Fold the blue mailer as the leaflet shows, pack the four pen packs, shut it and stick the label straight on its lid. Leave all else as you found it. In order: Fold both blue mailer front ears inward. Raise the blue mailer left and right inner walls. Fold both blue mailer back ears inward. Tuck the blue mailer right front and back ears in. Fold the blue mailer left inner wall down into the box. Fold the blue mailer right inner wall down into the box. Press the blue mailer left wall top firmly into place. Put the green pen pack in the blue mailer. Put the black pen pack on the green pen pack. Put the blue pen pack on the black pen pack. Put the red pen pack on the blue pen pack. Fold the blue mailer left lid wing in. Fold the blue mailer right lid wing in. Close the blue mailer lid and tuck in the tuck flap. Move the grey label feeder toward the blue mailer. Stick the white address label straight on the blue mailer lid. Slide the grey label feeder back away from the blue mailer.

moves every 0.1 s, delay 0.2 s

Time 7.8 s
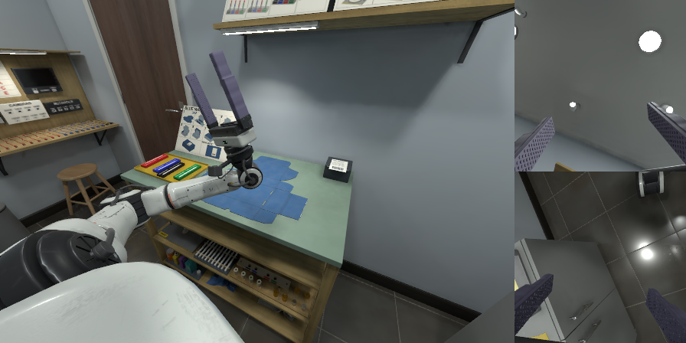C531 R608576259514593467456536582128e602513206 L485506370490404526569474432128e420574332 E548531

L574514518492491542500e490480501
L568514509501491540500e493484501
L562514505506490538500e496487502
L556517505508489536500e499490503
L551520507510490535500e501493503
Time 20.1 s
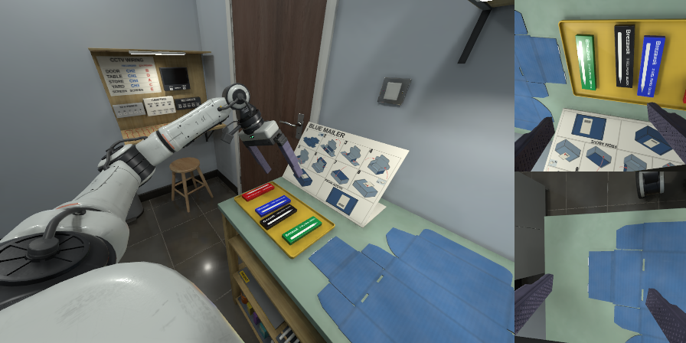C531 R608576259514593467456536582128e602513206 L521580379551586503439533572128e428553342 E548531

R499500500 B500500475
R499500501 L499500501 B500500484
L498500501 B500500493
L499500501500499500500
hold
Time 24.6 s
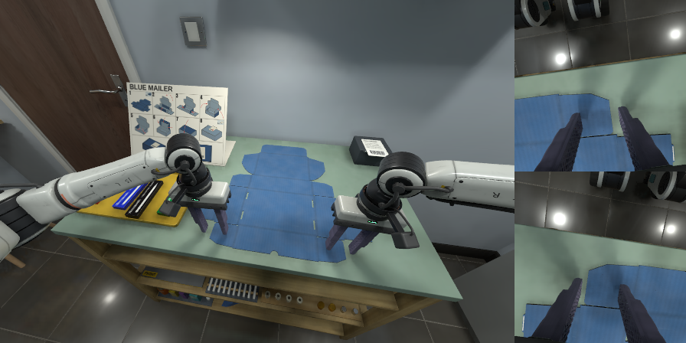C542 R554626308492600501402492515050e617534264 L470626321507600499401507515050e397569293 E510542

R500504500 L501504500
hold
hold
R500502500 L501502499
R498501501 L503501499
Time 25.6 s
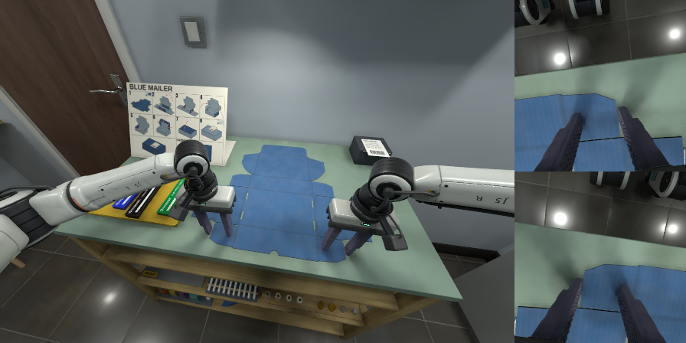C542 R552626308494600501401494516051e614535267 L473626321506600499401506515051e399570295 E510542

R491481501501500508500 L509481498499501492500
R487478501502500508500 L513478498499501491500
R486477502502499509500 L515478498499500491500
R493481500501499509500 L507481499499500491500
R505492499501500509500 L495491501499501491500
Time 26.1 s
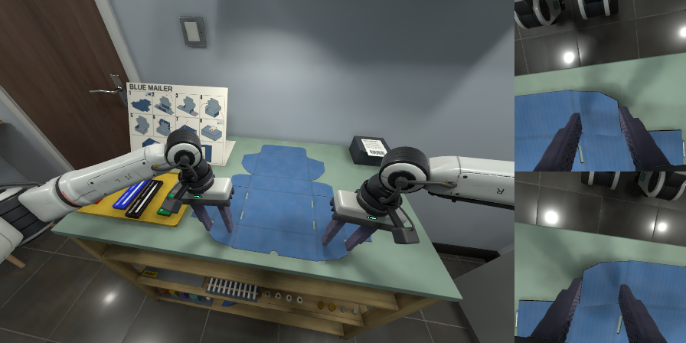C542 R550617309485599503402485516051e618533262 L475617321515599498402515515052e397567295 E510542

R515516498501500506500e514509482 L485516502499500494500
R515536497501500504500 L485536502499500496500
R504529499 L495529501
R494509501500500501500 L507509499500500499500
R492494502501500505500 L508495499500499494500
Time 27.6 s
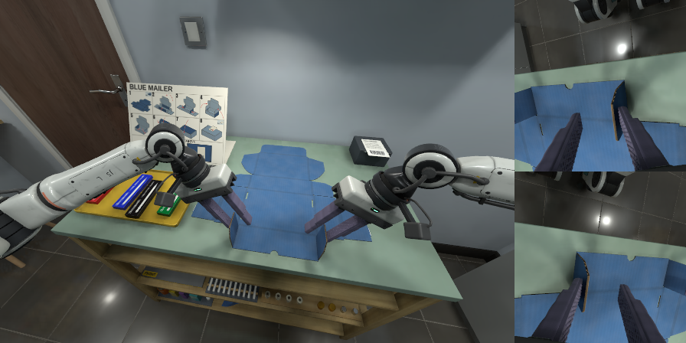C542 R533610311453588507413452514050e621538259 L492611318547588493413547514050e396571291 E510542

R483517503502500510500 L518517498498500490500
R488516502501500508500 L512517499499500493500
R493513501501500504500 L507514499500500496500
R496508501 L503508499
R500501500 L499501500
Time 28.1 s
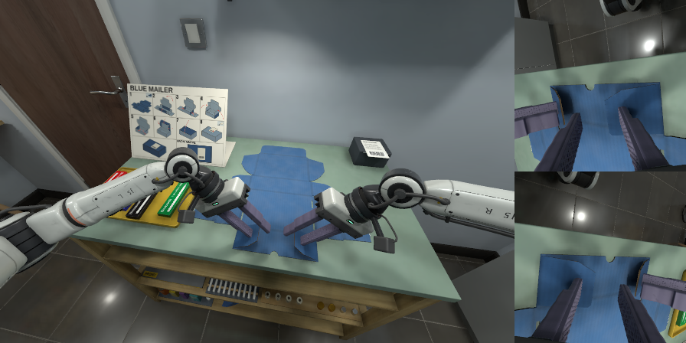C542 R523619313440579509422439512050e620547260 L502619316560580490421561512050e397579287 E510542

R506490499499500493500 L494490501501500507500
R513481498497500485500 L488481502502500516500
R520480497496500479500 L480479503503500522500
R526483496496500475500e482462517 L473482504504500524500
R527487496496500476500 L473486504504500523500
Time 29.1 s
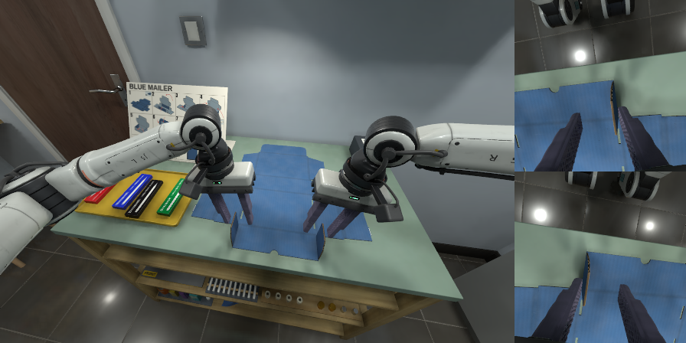C542 R539604311489599502402489515050e609523270 L486604319510599499402510515050e409558304 E510542

R552505515 L456505530500500501500
R549514521500500499500 L460514535
R542523527 L468523539500500501500
R537530531500500498500 L475529540
R533533533e493513511 L479532541501500501500
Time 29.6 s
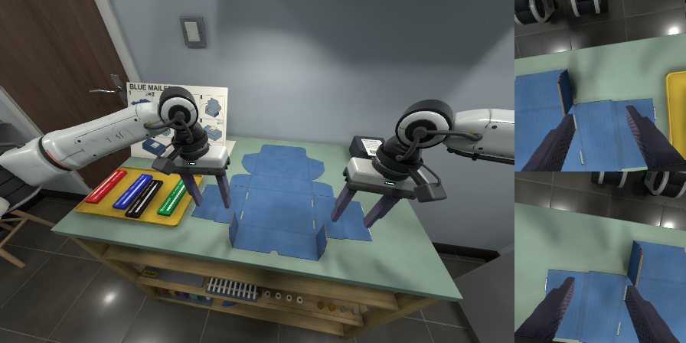C542 R565608320492600501402492516070e617527262 L465608336507600499401507516070e397554299 E510542

R529531531e490513514 L482531539501500502500
R518518520501500499500e494509508 L489519524
R506506507e498504503
L501500500
L501500500
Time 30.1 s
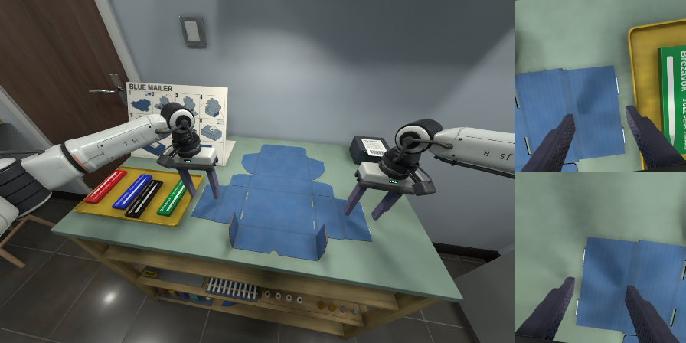C542 R577620332493600500401493515070e614533267 L457620351505600498401506516070e400557299 E510542

hold
hold
R499500500
hold
R499500500
hold
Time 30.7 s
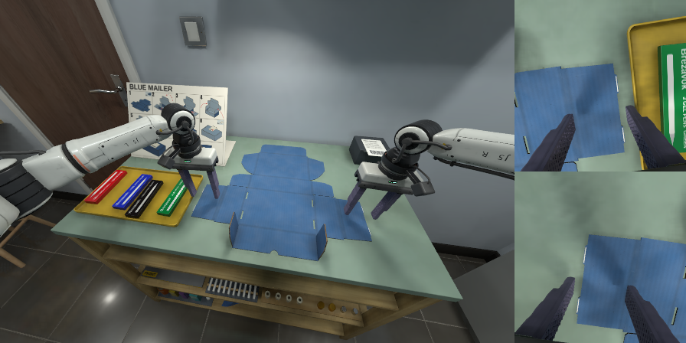C542 R577620332494600501401494515070e614533267 L457620351505600499401505516070e400557300 E510542

hold
R499509501 L500510500
R499518502 L500518501
R499517501 L500517501
R498510501 L502510500
R493504501 L506504498
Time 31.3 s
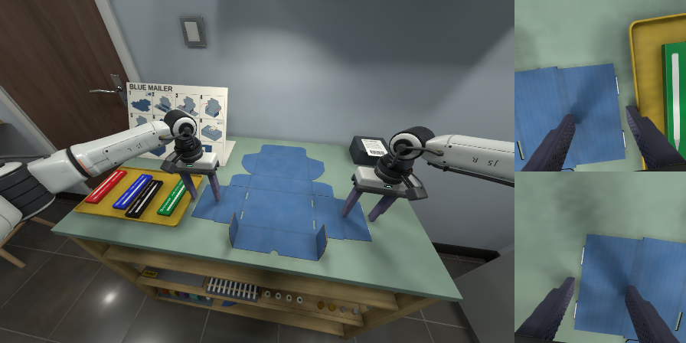C542 R576625333494600501401494515070e613536268 L457625351505600499401505515070e400559299 E510542

R489500501 L510500499
R491497501500500502500 L508496499500500498500
R494491501500500504500 L505491500499500495500
R493483501501500506500 L508483499499500493500
R490478502502499508500 L511478498499500492500
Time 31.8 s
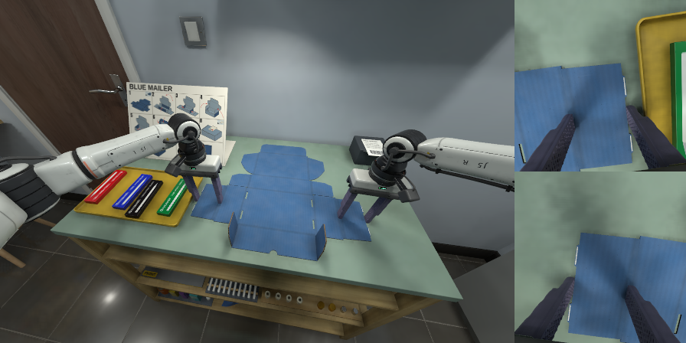C542 R574624333492600501402492516071e613536269 L459624351508600499401508515071e401559300 E510542

R484474503502499508500 L516475497499501492500
R481476503501500507500 L519476497499501493500
R490491501501500506500 L510492499499500494500
R503509499501499505500 L497509501499500495500
R512516498 L488517502
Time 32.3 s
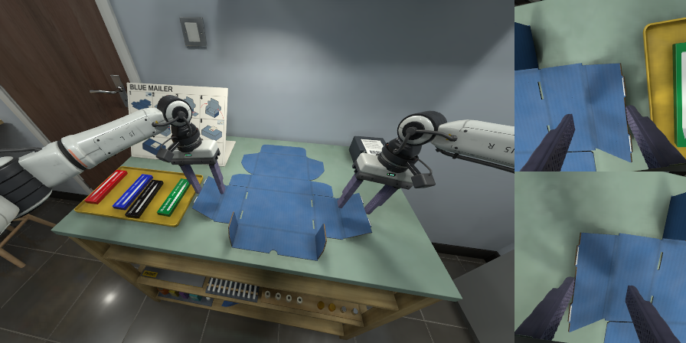C542 R571614334484599503403484516070e615534266 L463614351516599498402516515071e399556300 E510542

R515515498 L486516502
R513516498 L489516501
R507518499 L495517501
R496512500 L504512500
R488503502e494497507 L510503499
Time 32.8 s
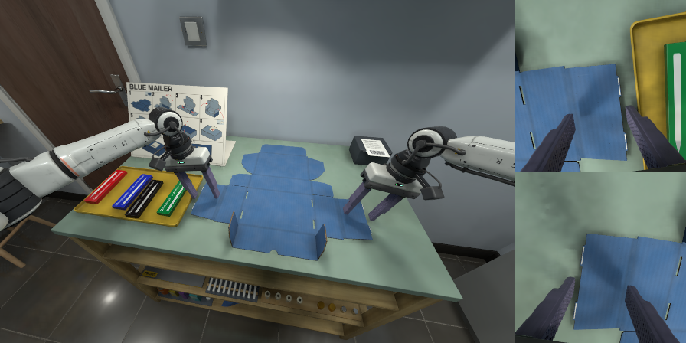C542 R577624333481598503403481515070e618539263 L457624351519598497403519515070e396560296 E510542

R488492502500500502500 L509492498500500498500
R492484501500500505500 L506484499500500495500
R490474501501500509500 L509474499499501491500
R488467502502500512500 L512467498498501488500
R484464502502500512500 L516464497498500488500
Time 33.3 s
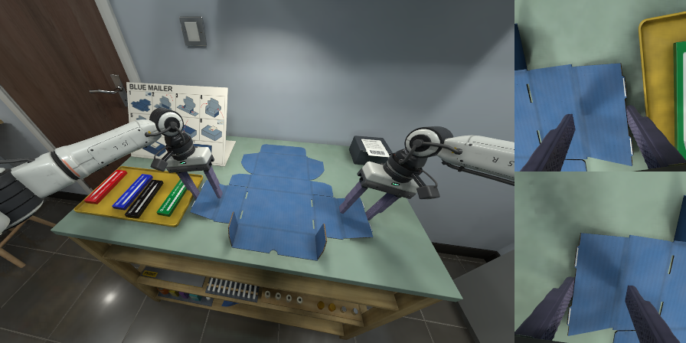C542 R572618333475597504404475515070e618537263 L461618351525597496404525515071e395559296 E510542

R480464503502500511500 L520464497499500489500
R474467504501500508500 L526466496499500492500
R470470504 L531470495499500496500
R465475505500499502500 L536476495
R461480506e484487516 L539481494
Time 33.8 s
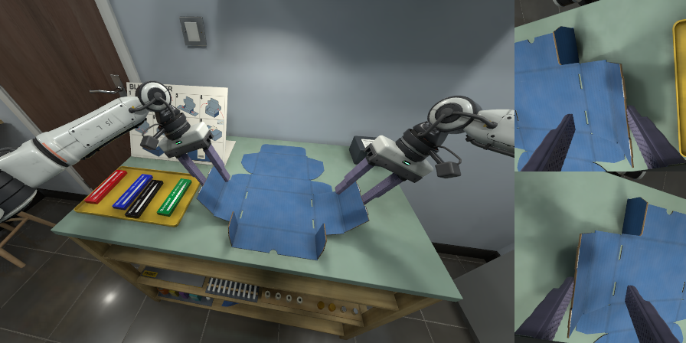C542 R561599335461592506409460515070e618533263 L473599349540592494409540514071e397555299 E510542

R459487506500500499500 L540487494500500501500
R465493506500500496500 L534493495501500504500
R500499500499500492500 L500499500501500508500
R537501495498500488500 L464502506502500511500
R549498492498500486500 L452497507502500514500
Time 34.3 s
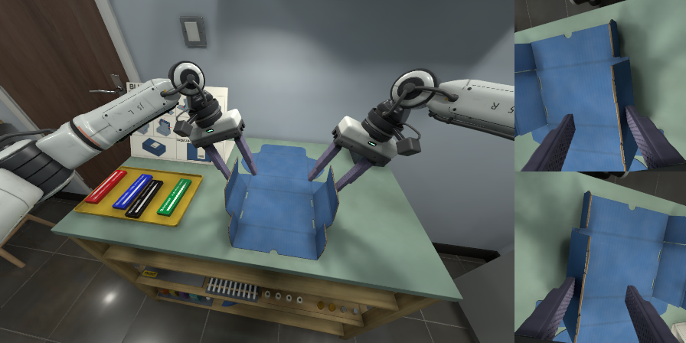C542 R546593337467594505407466514070e609527270 L487593347533594495407533515070e409551305 E510542

R543495497498500485500 L458494510502500516500
R527498520499500489500 L480498527502500511500
R511505543500500494480e467500527 L502505544502500505480
R503512551500500496500 L512511550502500503500
R502516549501500497500 L514516547502500502500
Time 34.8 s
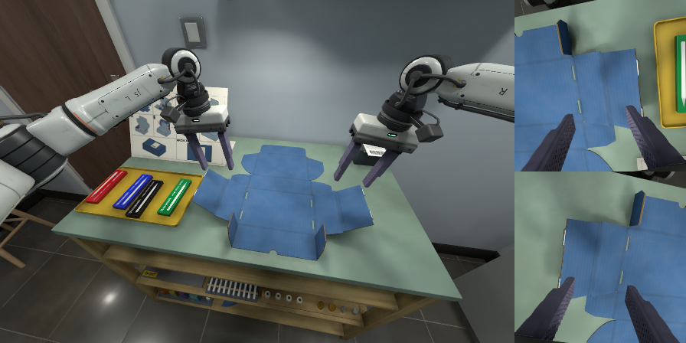C542 R564593345487599503402487515070e603524275 L472593359513599498402513515070e413545308 E510542

R500528537502500498500 L512528535503500502500
R499543524502500497500 L509543523504500502500
R498552512503500497500 L506552511504500502500
R497552503503500498500 L504552502
R498534500 L502533499502500501500
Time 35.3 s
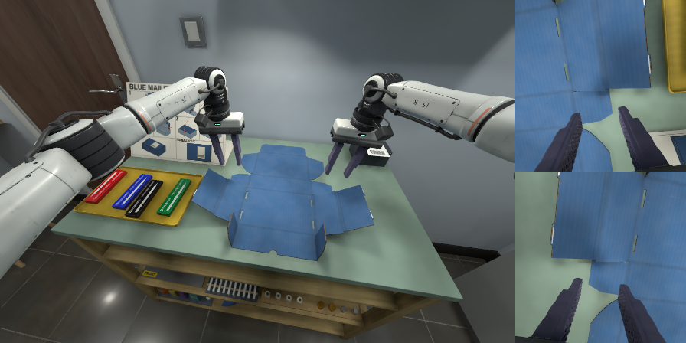C542 R564611362492600504402491515050e586536286 L478611375509600502402508516050e431549311 E510542

R499512500501500499500 L501511500
hold
hold
hold
hold
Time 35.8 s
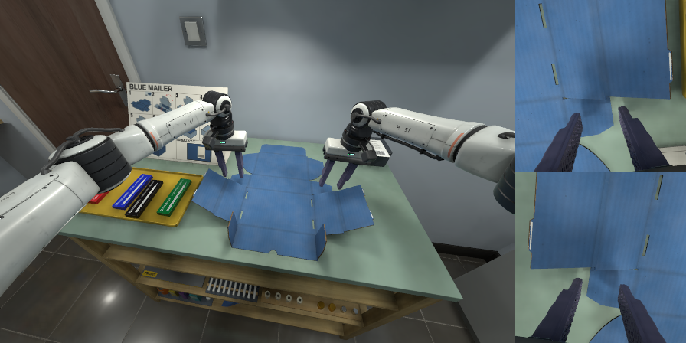C542 R563620362493600506401492515050e586540286 L478620375508600503402507516050e430553311 E510542

hold
R501500500
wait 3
R499510500 L499510500
R498519500 L499519501
R498517501 L501517500
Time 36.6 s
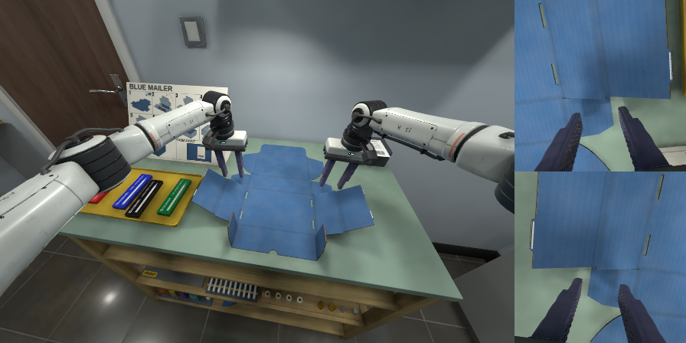C542 R563620362493600506401492515050e586541286 L478620375508600503402507516050e430554311 E510542

R496509501 L504510499
R492503501 L508504499
R489501502 L511500499
R492498502500500501500 L509497499500500499500
R494493501500500502500 L505493499500500497500
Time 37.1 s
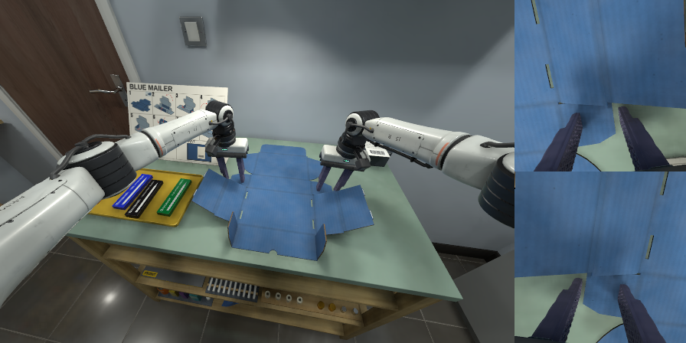C542 R561626362493600506401492515050e583544287 L480626375507600503402507516051e433556311 E510542

R493486500501500505500 L507486499499501495500
R491481500501499507500 L509481498499501493500
R487478502501499508500 L513478497499500491500
R485478502501499509500 L514478497499500491500
R493482500501499509500 L506481499499501491500
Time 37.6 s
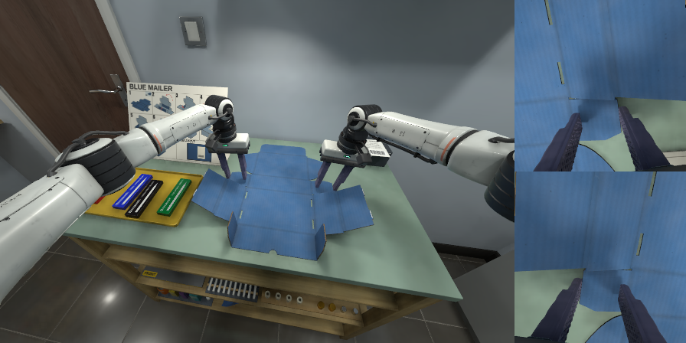C542 R559618363487599506402486515051e586540286 L482618375515599502402514515051e430554311 E510542

R505492498501500508500 L495491501498501492500
R515516498501500506500 L485516502499500494500
R515536498501500504500 L485536502
R504529500 L496529501
R494509501501500502500 L507509500500500498500
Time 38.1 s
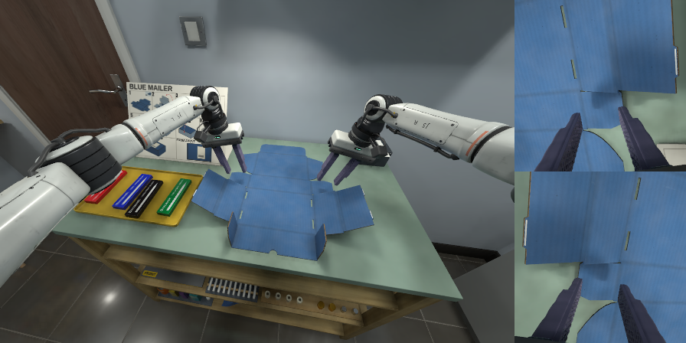C542 R562622362475597508404475514050e592544284 L479621375526597501405525516050e424557309 E510542

R491494500502500506500 L508494498500500494500
R495488500504500510500e517498492 L505488498501501489500
R492481502504499511500e514494493 L508481499500501488500
R485475502502499509500e506494497 L514475498499501491500
R477474503501499506500 L523474496499500494500
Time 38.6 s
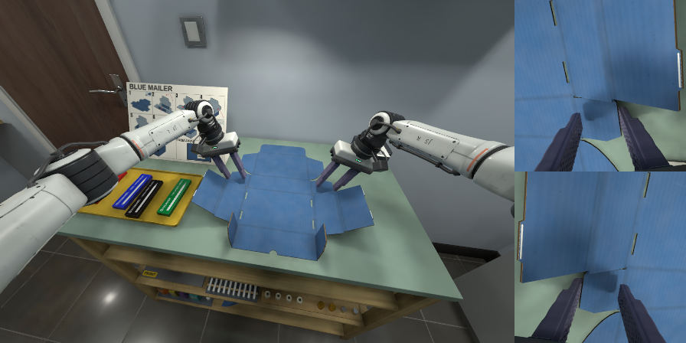C542 R559620362465593512408464513050e596544281 L482620374537593501408536517051e420559308 E510542

R471479504500500504500 L530479495499500496500
R467485505500500504500 L532486495500501496500
R468494505501499504500 L532494495500501496500
R469502505501499506500 L531502495499500494500
R472510505501500509500 L529509496498500491500
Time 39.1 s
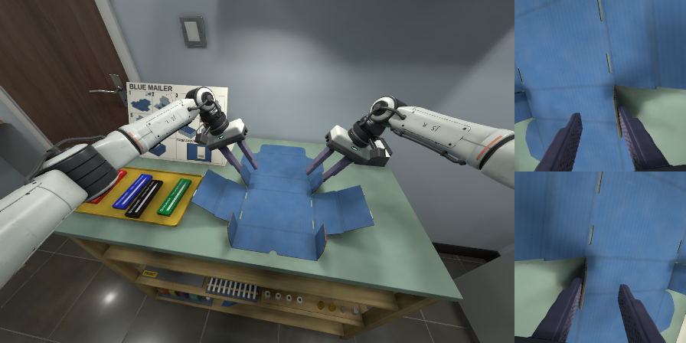C542 R543609365455588513412454510050e592542283 L498609372547588499413546517050e426557310 E510542

R477515504502500510500 L523515497498501490500
R482517503502499510500 L518518497499501490500
R488517502501499508500 L512517498499500492500
R493514501501500504500 L507514499
R497508500 L503508500500500499500
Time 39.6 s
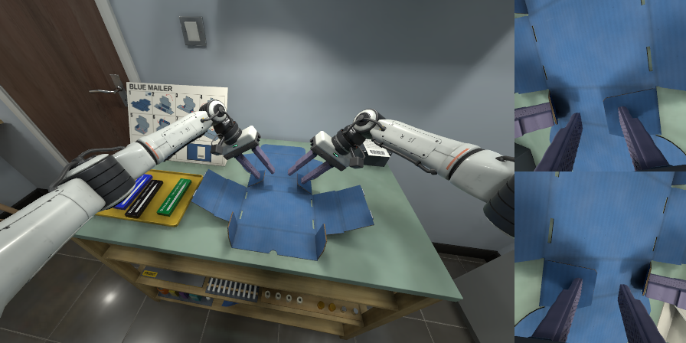C542 R531617366441579514421439508050e588552284 L510617370561579496422560516050e430564308 E510542

R500501500500500499500 L500501500500500501500
R506490499499501493500 L494490501501500507500
R512481498498501485500 L488481502503499515500
R521479497496501478500 L479478503504498521500
R527482496496502475500 L473482504503498524500
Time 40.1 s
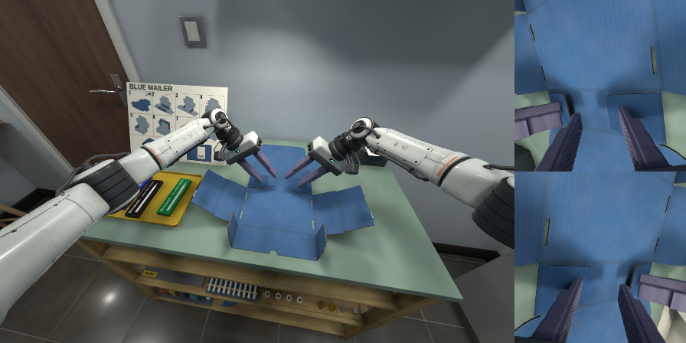C542 R532615366446583515417445509050e588547285 L509616370555583497418555517050e430560309 E510542

R526487497497502477500 L474487505503498523500
R522489497497501481500 L478489504503499520500
R516485498498501485500 L485485502503499515500
R510480496499504488540e493479499 L490480499503499511514
R505483483500516494540e514475492 L498484488502500507500
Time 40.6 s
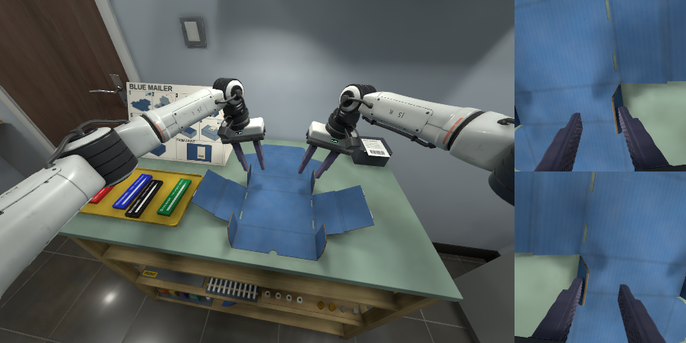C542 R545607365484598510403483514050e581533288 L496607372518598505403517516050e436547312 E510542

R501490468500528500540e533477484 L504491476500500504500
R501494460500536504540e537478480 L506494469498500502500
R500493457500540505540e533476477 L507494466498500502500
R499492454500541505536 L507495465498500502500
R499492453500542504500 L507498465498500502500
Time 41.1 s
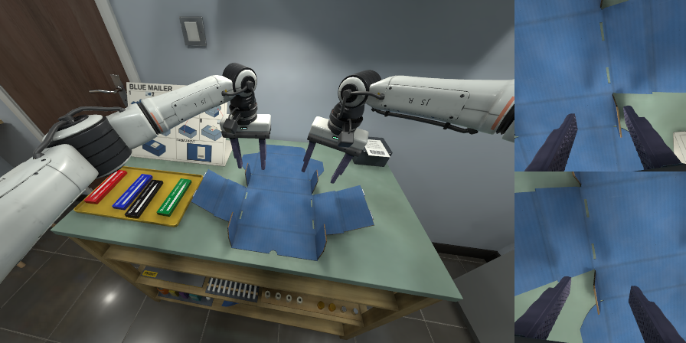C542 R547600350495599514418487556092e595520279 L496600361508600506401507516064e432545312 E510542

R498494454499542504500 L507506467497500502500
R497496454499542505500 L507517472497500502500
R493503456499540504500 L506526480497500502500
R488513461500536504500e495487497 L505531487498500502500
R488526472499525503500 L504535493498500502500e507519498
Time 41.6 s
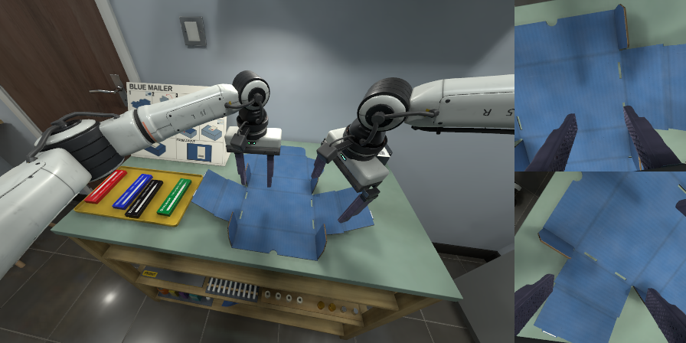C542 R545597323501598518492482598125e603509269 L500606343503600503401502516064e430549312 E510542

R494537486499511501500 L504536495498500502500
R498532496 L503527497
R499514499 L501511499
hold
R500500500
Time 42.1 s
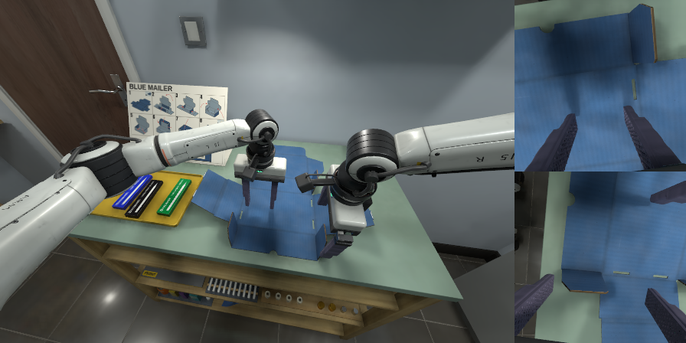C542 R542611315503598517516483597125e600511272 L502621340500600500401500515064e433556310 E510542

hold
L500500501
L500502501
L500510500
R500500501 L500519500500499500500
